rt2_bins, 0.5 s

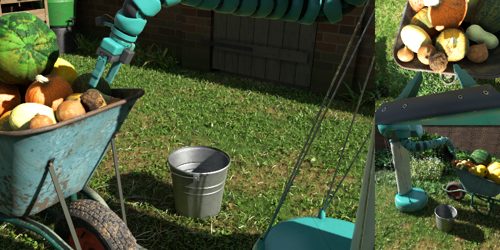R 573 439 790, 38 25 -89, 29 -94 -14, 77. Camera -302 1244 1132, 54 -75 -37, -81 -59 1

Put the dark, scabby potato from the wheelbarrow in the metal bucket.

0 145 138 92 127 123 123 77
